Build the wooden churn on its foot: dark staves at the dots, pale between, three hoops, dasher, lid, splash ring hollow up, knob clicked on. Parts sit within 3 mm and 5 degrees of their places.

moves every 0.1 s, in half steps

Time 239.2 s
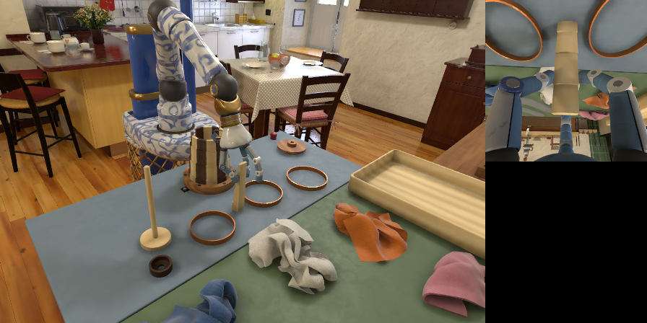C529 R504614438525593474594482528054t500476646i520512645m450529647e439517507

hold
Rt500493500i506504500m504498500
Rt500483499i511506499m509495500
Rt500482499i510506498
Rt500489500i510506500
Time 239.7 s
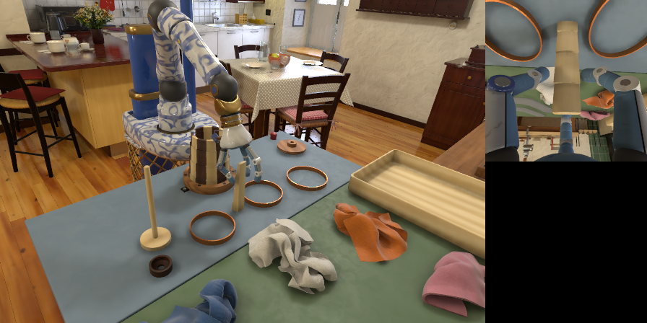C529 R504614438525593475594482528064t500462646i528517644m457525647e439517507

Rt500501501i503502502
Rt500506501i500500503
Rt500506501i497498502
Rt500504500
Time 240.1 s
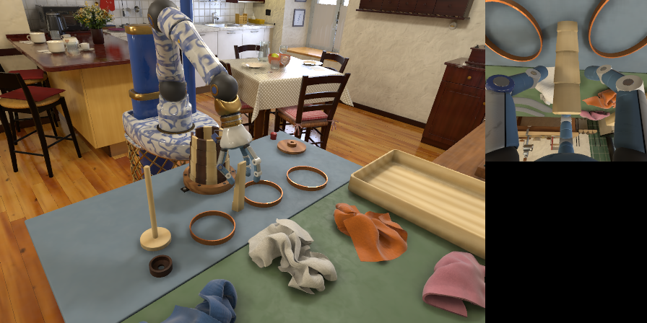C529 R504614438525593475594482528063t500464646i531518646m459524647e439517507

hold
hold
R497504501505500504500
R496510505511500511500
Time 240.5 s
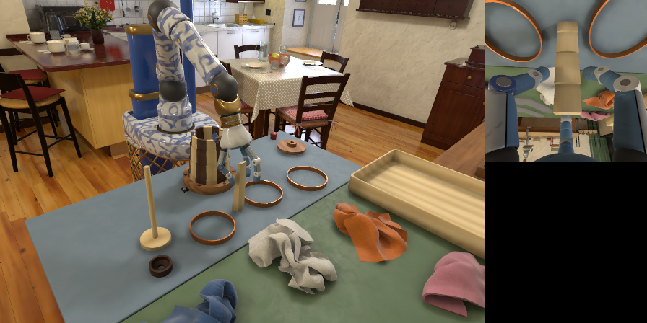C529 R504615438524594476595483527061t500466646i529517646m459524647e440517507

R495514507519500518500
R495518509522500521500
R494518511523500524500
R494518511521500523500
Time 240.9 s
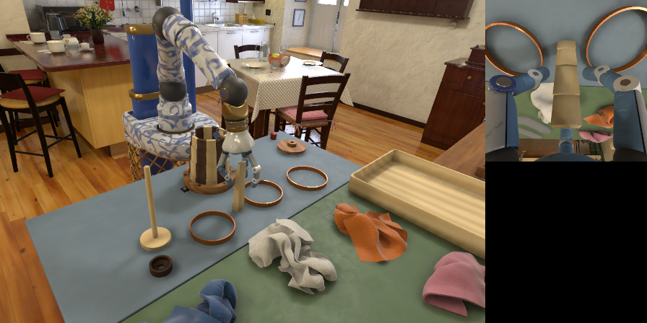C529 R502618440510599490596493526061t500466646i529517646m459524647e445523501

R495514507517500517500
R497510503513500511500
hold
R499502502501500503500
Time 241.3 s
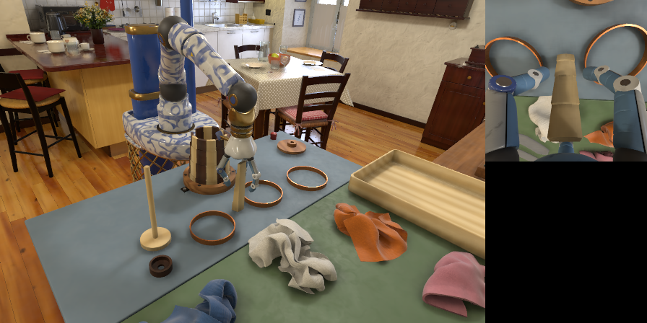C529 R501621442500600500597500526061t500466646i529517646m459524647e448527497

hold
hold
Rt500508500i494496500m507496500
Rt500517501i490494502m512493502
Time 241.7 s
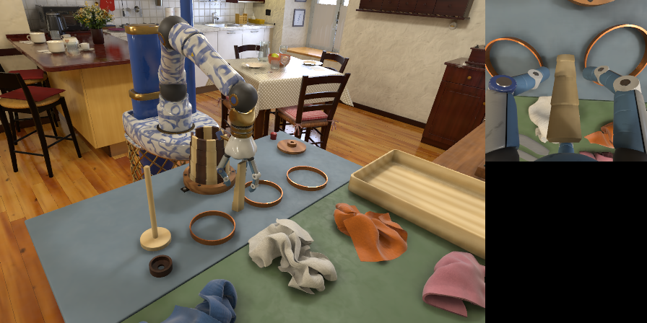C529 R501621442500600500597500525061t500466646i529517646m459524647e449527497

Rt500517500i490494501m510494503
Ri488493500m511494502
Rm513493500
Rm514492498
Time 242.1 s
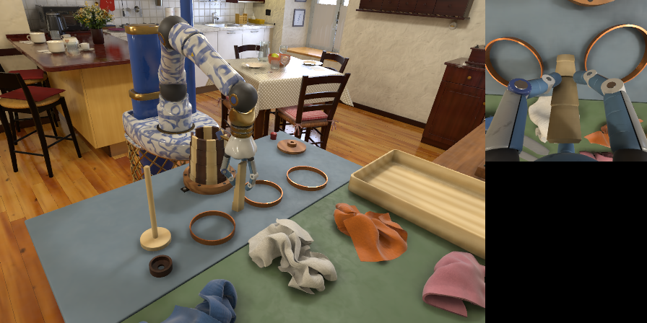C529 R501621442500600500597500525027t500484647i516509647m473516649e449527497

Rm515491497
hold
hold
Rt500501500i499500499m508495498
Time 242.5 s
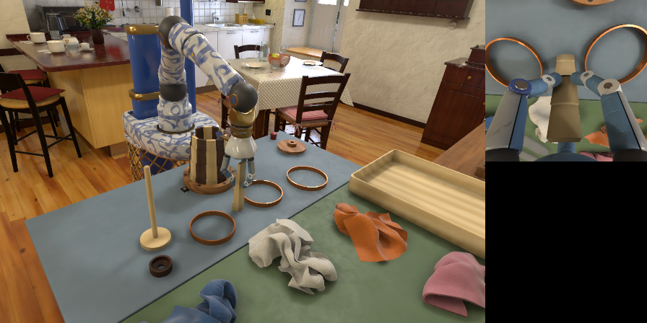C529 R501621442500600500597500525017t500484647i514507647m484509648e449527497

Rm511493496
Rt500502500i497501498m514492495
R500496500t500503500i495502498m515491493
R500478500t500505499i494503498m516490491
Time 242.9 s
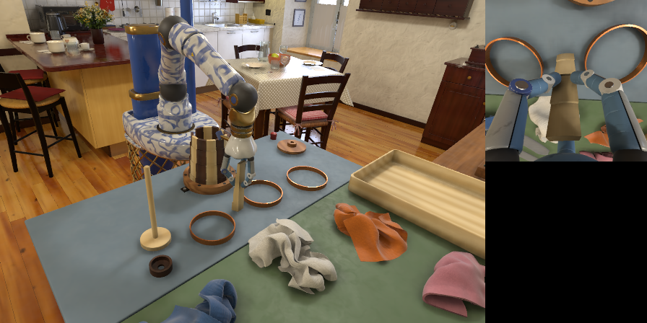C529 R501621442500600500597500525016t500483648i515507647m487508648e449527497

R497454501t500506498i492504498m516489490
R489434507500496500500
R474424512500494500500
R447434523502492501500e458460538
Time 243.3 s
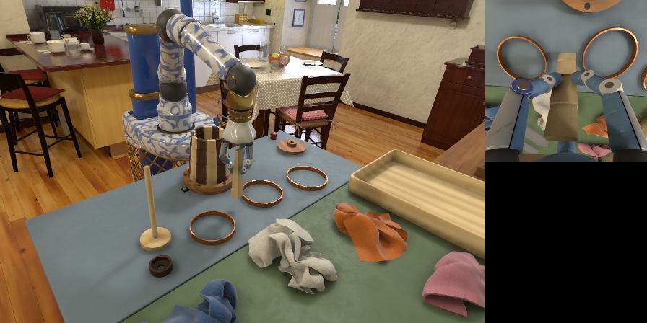C529 R498608443500600499596500528016t500484648i515507647m487508648e446522502

R426452532502488501500e446456546
R414460536502488501500
R411460539502488501500
R412460540502486501500
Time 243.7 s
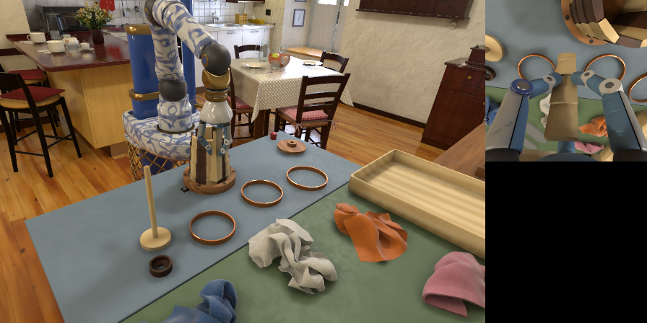C529 R483599449500600500594500535016t500484648i515507647m487508648e435512514

R413460538502486501500
R413460538501488503500
R412462540501488503500
R413464544502486501500
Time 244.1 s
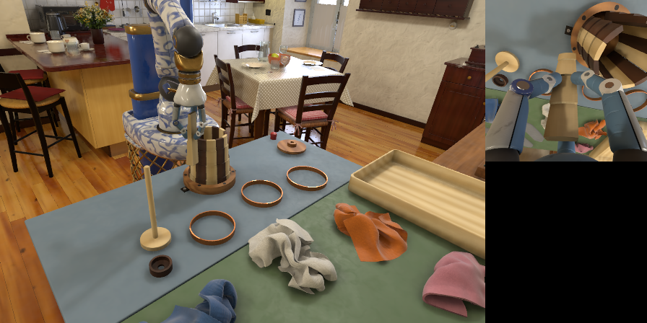C529 R462590458500600500589500545016t500484648i515507647m487508648e431505531

R418470553502486501500
R433488569502484501500
R451508584501484503500
R474524593501486503500
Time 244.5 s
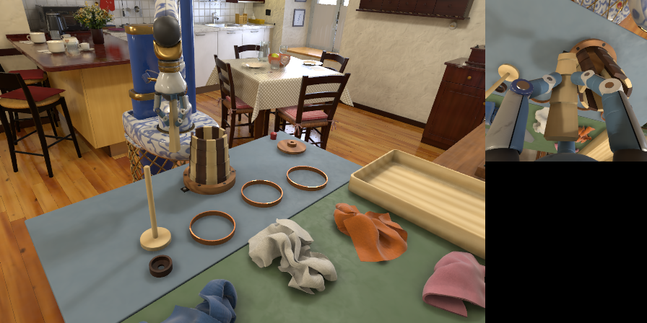C529 R448587472500600500584500554016t500484648i515507647m487508648e435501550

R493536593502486501500
R513538580502488501500
R530536556502490501500
R543536523e507502503
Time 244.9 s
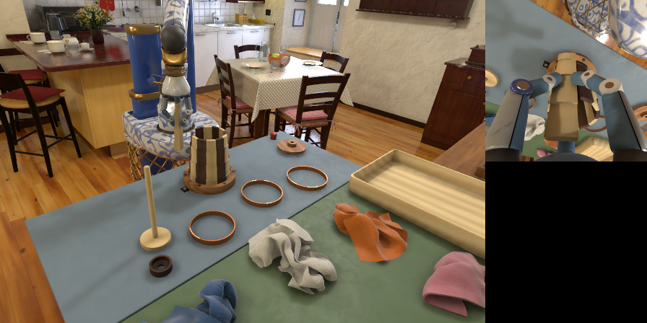C529 R450595489499600500579501562016t500484648i515507647m487508648e441502565

R548538499
R531550490
R513562494
R503558497
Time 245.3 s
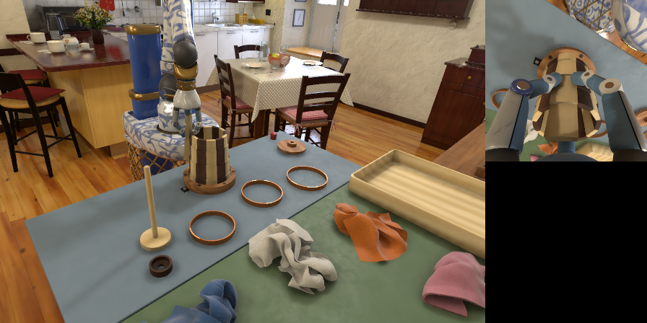C529 R456606489499600501578500562016t500484648i515507647m487508648e439501556

R503544499
R503522499
R500506500
hold
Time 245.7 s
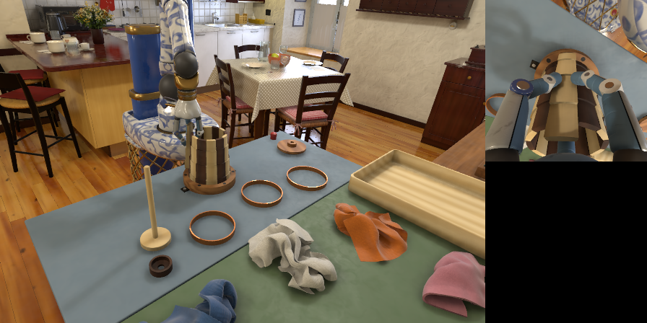C529 R457612488499600500578500562016t500484648i515507647m487508648e437501551

hold
R500500500498500499500
R503502499491502495500
R506502500487504489500
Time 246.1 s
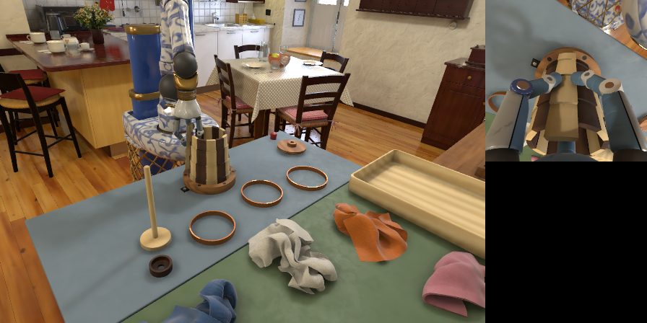C529 R457612488502600496579500561016t500484648i515507647m487508648e438501553

R506502502490502488500
R500504500492500486500
R498506499496500488500
R496504499497500490500
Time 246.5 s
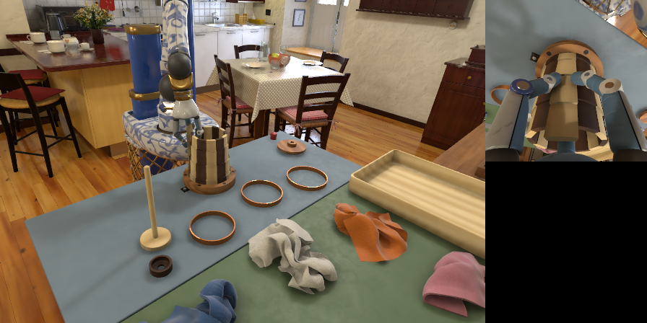C529 R458613488511599492579496561016t500484648i515507647m487508648e439501557

R497502501498500495500
R500502500
R497502501
R496502500
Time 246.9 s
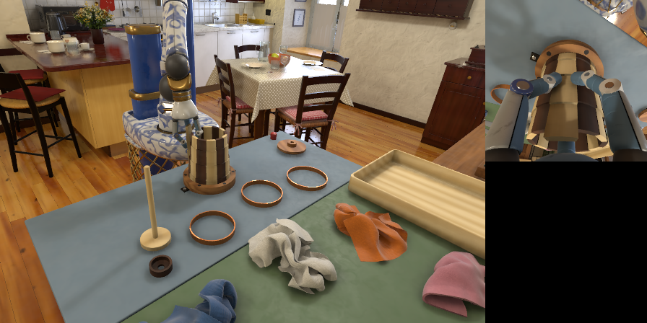C529 R457614488513599491579496561016t500484648i515507647m487508648e439501558

R495502502
hold
R502502501501500503500
R505504498502500505500
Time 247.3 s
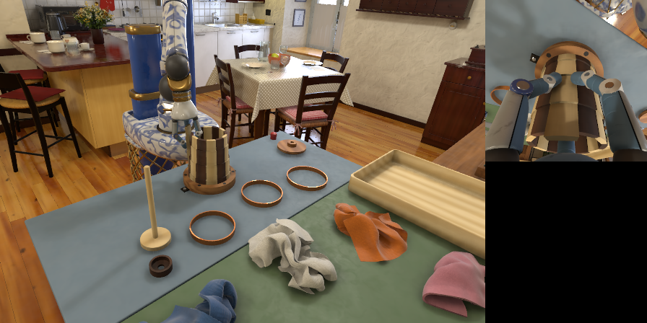C529 R457614489512599491579496561016t500484648i515508647m487508648e439501557

R508506496504500508500
R510506497504500508500
R510506497504500508500
R508506496503500510500
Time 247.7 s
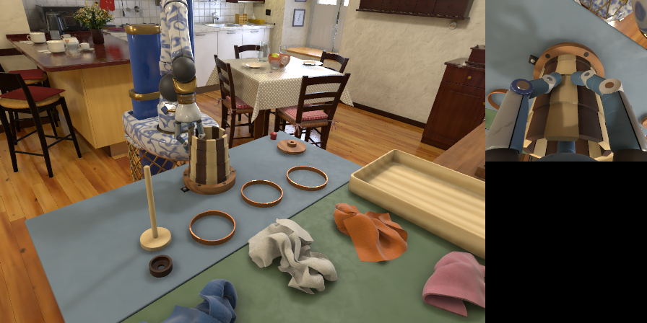C529 R459616488506600494579499561016t500484648i515508647m487508648e437501553

R508506495503500510500
R510506495502500507500
R510508497502500507500
hold
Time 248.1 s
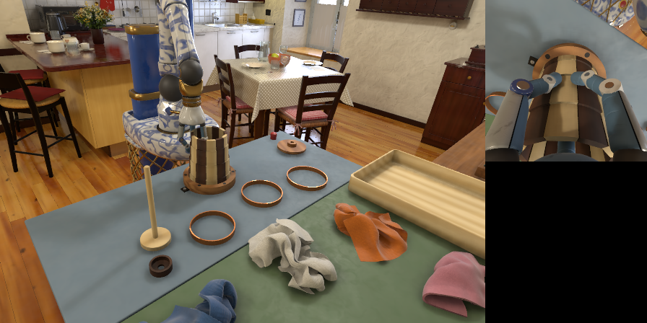C529 R461617487500600495579503561016t500484648i515508647m487508648e436501547

hold
R500500500t500501499i498500500m502498498
Rt500501498i497500500m503497496
Rt500498498i498501500m501498497
Rt500486498i509507499m488506500
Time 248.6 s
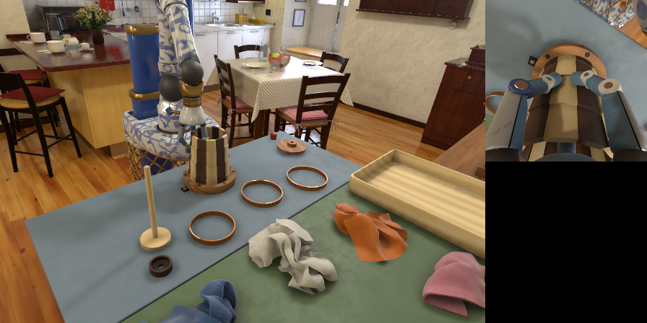C529 R461617487500600495579503561017t500483647i514507647m485509647e436502547

Rt500489496i508506498m482511504
Rt500485498i509506498m479514505
R500500500t500489501i511506500m482511502
Rt500495503i507504501m487508498
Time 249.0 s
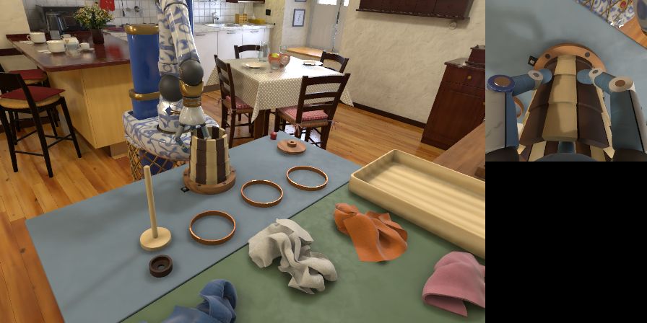C529 R461617487500600495579503561051t500467644i524514645m465521652e436502547

Rm490505497
Rt500503501m489506496
Rm491505497
Ri500500501
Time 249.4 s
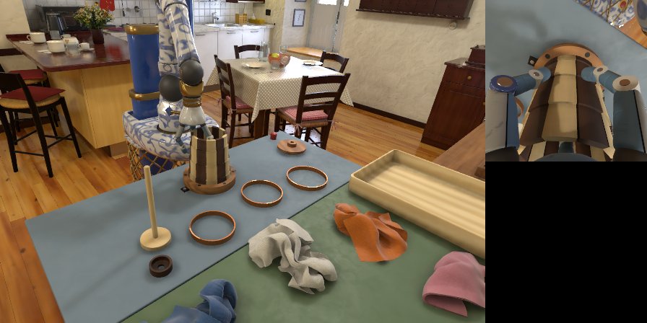C529 R461617487500600495579503561063t500467646i528516646m453528648e436502547

hold
hold
hold
R500474500t500489500i509505500m512492500
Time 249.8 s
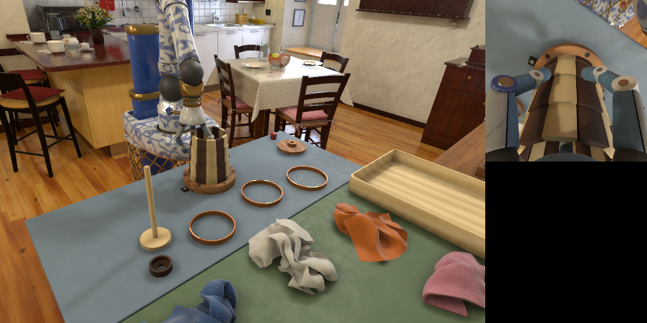C529 R461617487500600495579503561066t500468646i528516647m450529647e436502547

R500446500t500483500i514508500m508495500
R501420503t500480500i518510500m501499500
R506406500t500481500i518510500m491505500
R533418493502500501500t500482500i517510499m486508500e517502530
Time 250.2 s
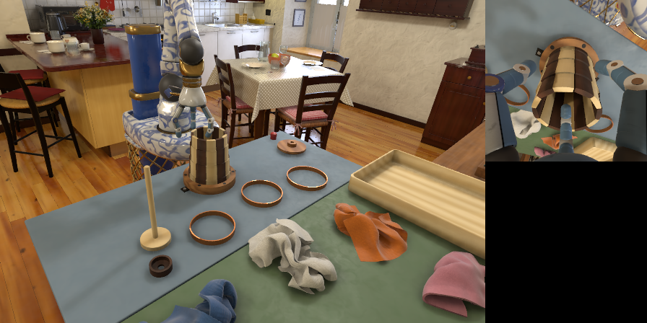C529 R461602487500600495579503561089t500447647i545526647m454526647e440501560

R563440485t500482500i517510499m484509500
R589470480t500483500i516510500m484510500
R602490479503500499500t500483500i516509500m484509500
R607498476t500489500
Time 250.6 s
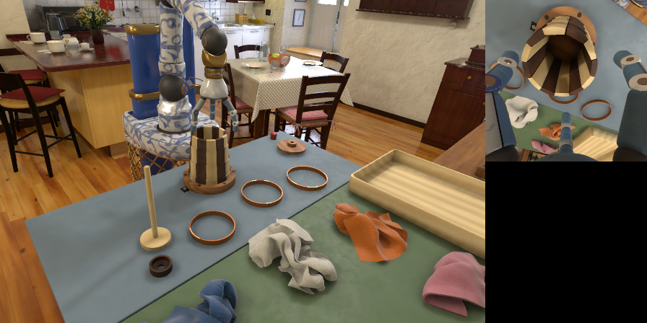C529 R481593483499600497579503561141t500422647i568539647m432539647e438501550

R608500474t500493500
R611504478501500498500
R610508481t500499500
R610514486501500498500
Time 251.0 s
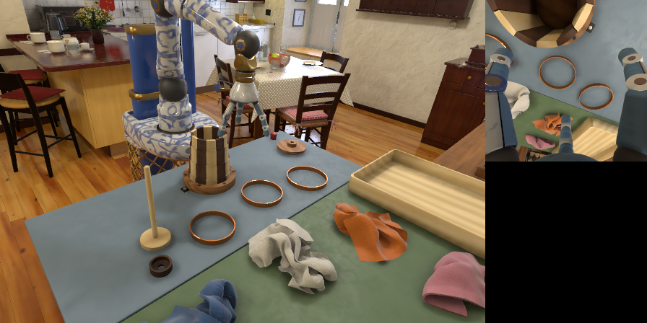C529 R505594479499600498579502561142t500418647i571541647m429541647e438507525

R608524491
R605536499501500498500
R602544506
R598550513
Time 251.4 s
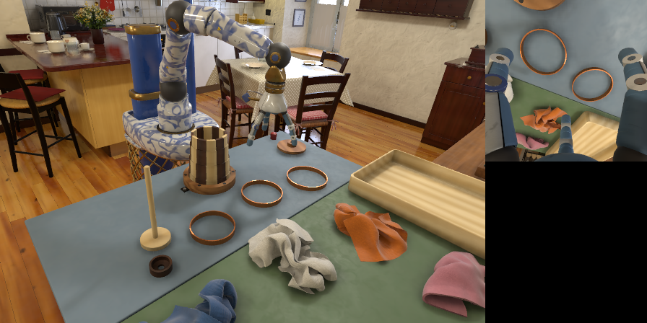C529 R527602479498600499579502561142t500418647i571541647m429541647e452517510

R594554516501500496500
R594556516
R595556514
R594556516
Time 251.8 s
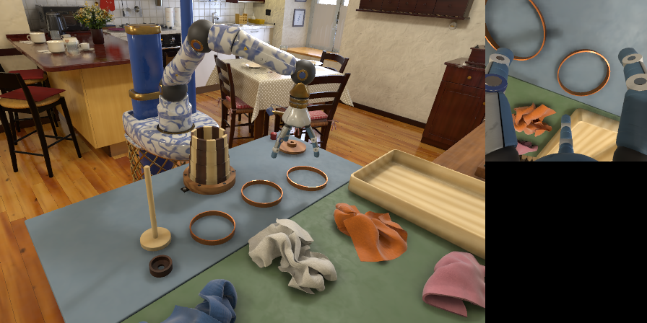C529 R547614483499600500580501561142t500418647i571541647m429541647e469530504

R592556516
R582564514501498498500
R566568512
R538562506
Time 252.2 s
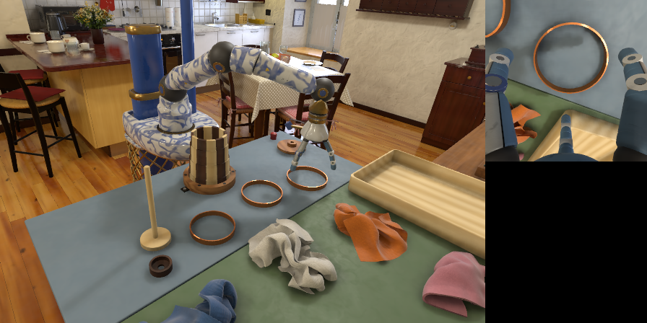C529 R562626486499600501579501561142t500418647i571541647m429541647e485544504

R515548501499500497500
R500526500
hold
hold
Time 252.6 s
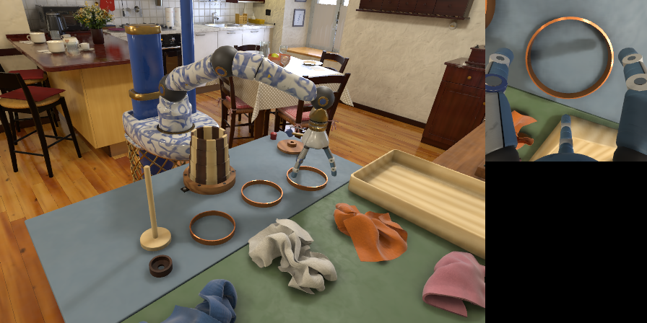C529 R564633486500600500579500561142t500418647i571541647m429541647e487548504

hold
R496520505
R493540512
R494546511
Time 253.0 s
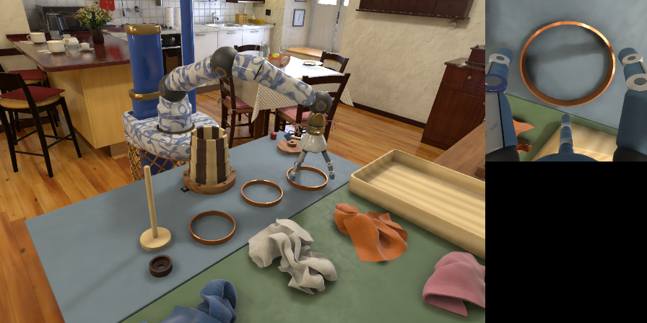C529 R563638488500600500579500561142t500418647i571541647m429541647e487548504

R498540506
R499524502e501512492
hold
hold
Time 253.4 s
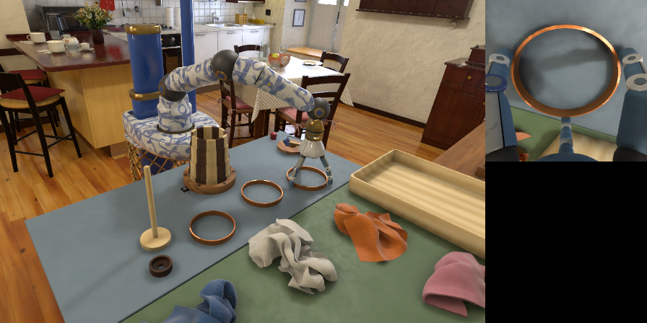C529 R562643488500600500579500561142t500418647i571541647m429541647e487550502

hold
Rt500505500i498499499m501500499
Rt500506500
Rt500504499i497499499m502499499
Rt500500498i496498500m502499499
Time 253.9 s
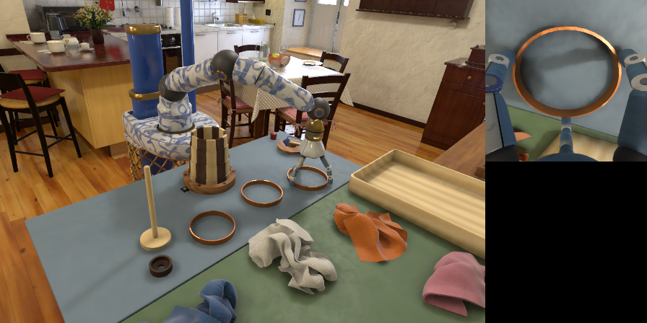C529 R562643488500600500579500561142t500422646i569540646m430541646e487550502

Rt500497497i494497500
Rt500498497i492495501m504498499
Rt500502499i490494502m507496501
Rt500509502i488493503m511495502
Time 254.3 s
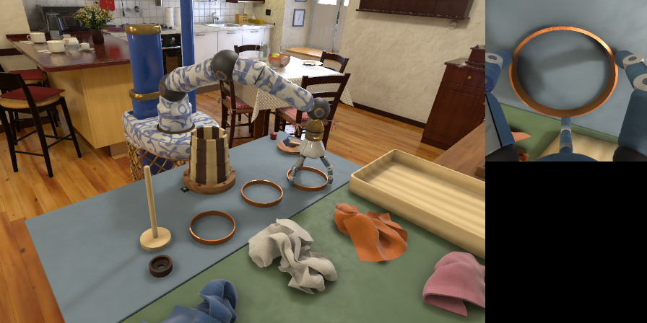C529 R562643488500600500579500561142t500419643i566537645m430540644e487550502

Rt500518505i488494504m516492504
hold
Rt500511505i498500502m508495504
Rt500515506i496498502m511491506
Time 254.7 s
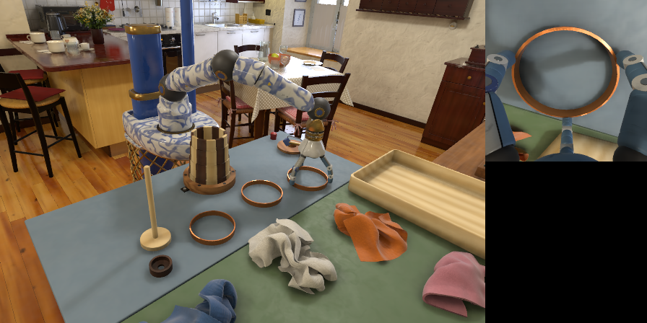C529 R562642488500600500579500561141t500422645i567539646m432542645e487550502

R500496500t500520506i494497503m510489506
R500478500t500523505i492494503m513485506
R493454502t500521504i489491503m517479505
R467434503t500514502i488487504m516480505
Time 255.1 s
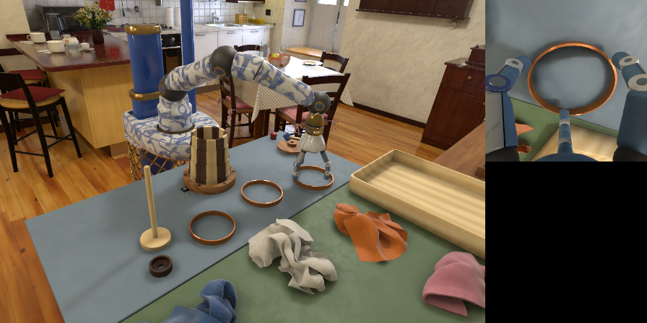C529 R562638488500600500579500561119t500438651i563538648m440531650e486547503

R438428505t500487496i501500499m496507497
R421430506
R431444506
R464472504m495505498
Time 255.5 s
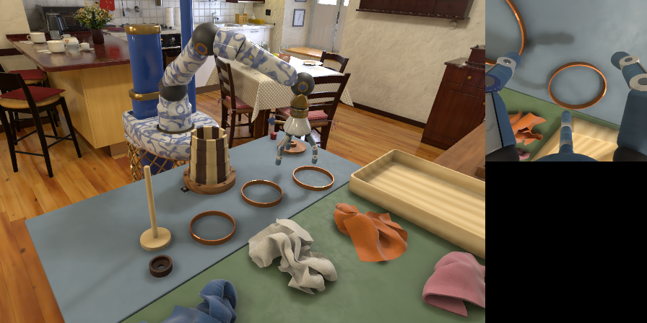C529 R548623489501600500579500561129t500426647i563537647m438536648e472532504

R493494502
hold
hold
R515506499500500500500t500498500i503501500m498501500
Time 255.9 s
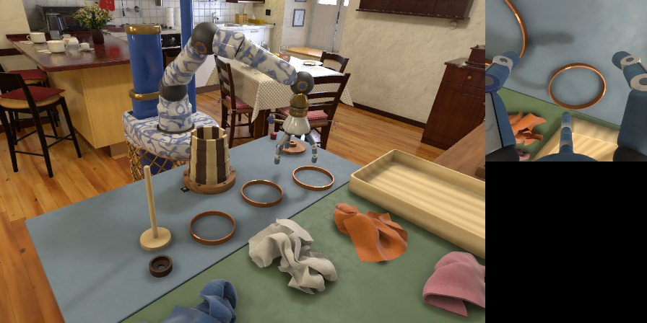C529 R547623489500600500579500561133t500425646i564537647m436537647e472531504

R532516499t500493500i507504500m493504500
R550526497
R563530498m496502500
R567532497
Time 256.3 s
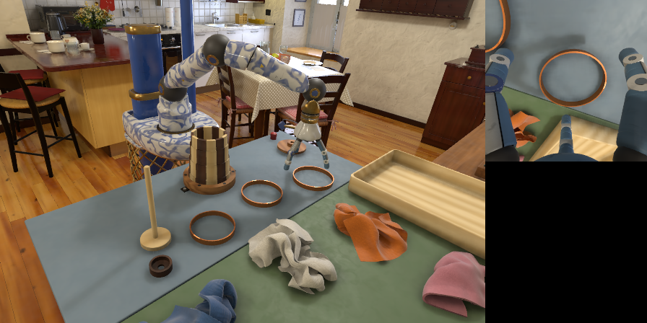C529 R559628489500600501579500561142t500418646i571541647m429541647e481539504

R563530496
R546522496
R530516499
R517508500
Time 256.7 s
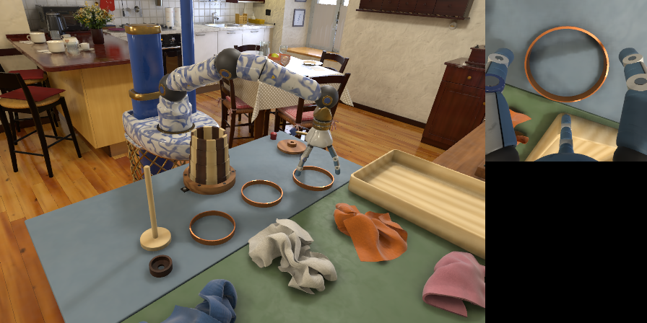C529 R568633488500600500579500561142t500418646i571541647m429541647e490550506

R506502500
hold
hold
hold
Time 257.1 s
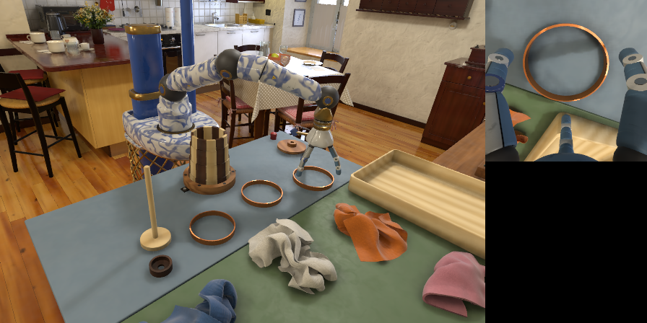C529 R568633488500600500579500561142t500418646i571541647m429541647e491550506

R500520500
R500540500
R500546500
R500538500
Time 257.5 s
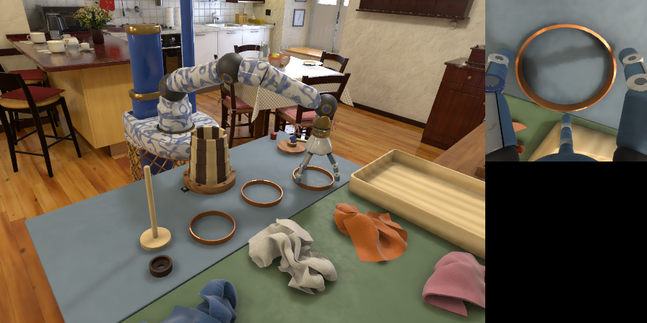C529 R568641488500600500579500561142t500418646i571541647m429541647e492553505

R500522500
hold
hold
hold
Rt500507500i497498499m502499499
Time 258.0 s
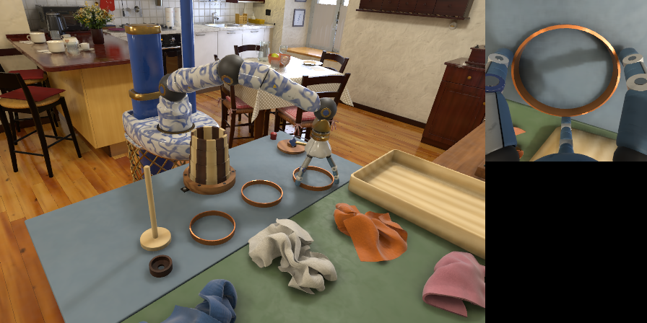C529 R568643488500600500579500561142t500418646i571541647m429541647e492554505

hold
Rt500507500i497498500m503498500
Ri494497500m504497500
Rt500504500i492495501m506495501
Rt500505500i491494502
Rt500507500i487492502m510493502
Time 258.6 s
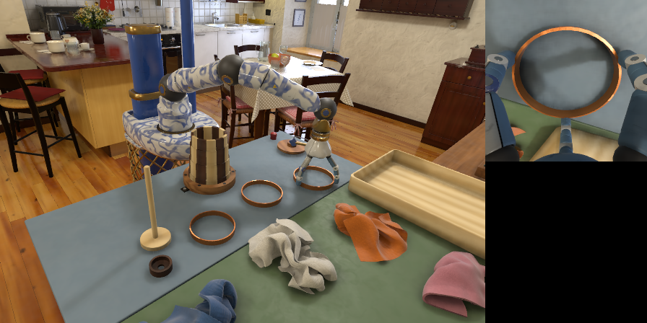C529 R568643488500600500579500561141t500422645i568539645m430539645e492554505

Rt500510502i485490504m514492504
Rt500515503i482488505m518490504
hold
hold
Rt500505503i495498502m508497503
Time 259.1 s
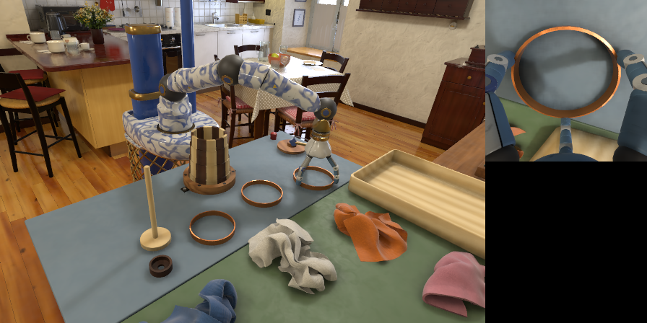C529 R568643488500600500579500561140t500423645i567538646m431539645e492554505

Rt500508505i493497503m512496505
Rt500511506i489496504m516494506
R500496500t500514505i485494504m519492506
R500498500t500515503i481492504m522488505
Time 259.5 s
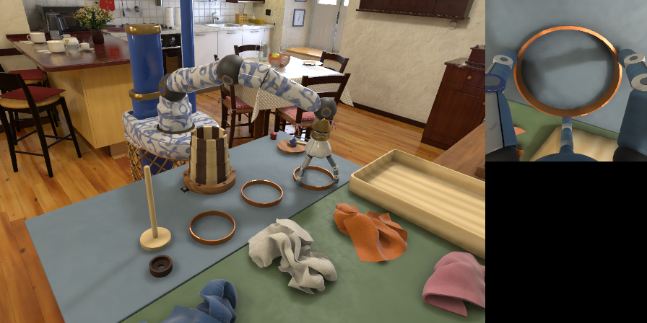C529 R568642488500600500579500561141t500424648i569540646m432541646e492554505

Rt500507500m520487504
hold
R498496499
R498476499
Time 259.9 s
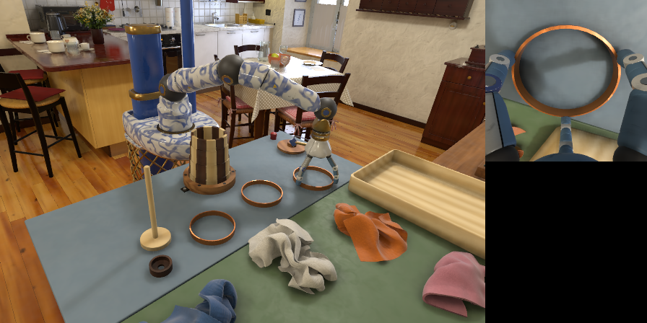C529 R568642488500600500579500561140t500422646i568538646m432538646e492554505

R495452502
R471438504
R443434504
R424432503
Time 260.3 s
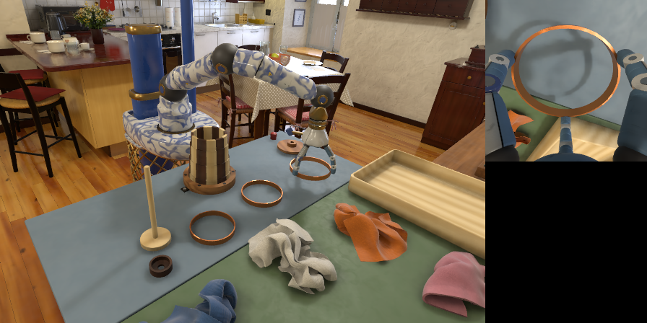C529 R564633489500600500579500561140t500421646i568538646m432538646e485544505

R417434505e424424497
R414434506e422430503
R415436509501500503500
R415436509
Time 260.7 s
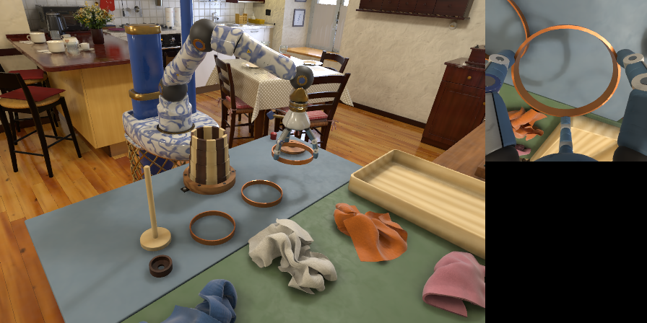C529 R544617490501600499579500561140t500421646i568538646m432538646e468527506

R416436507
R417436505
R416436507
R415438509
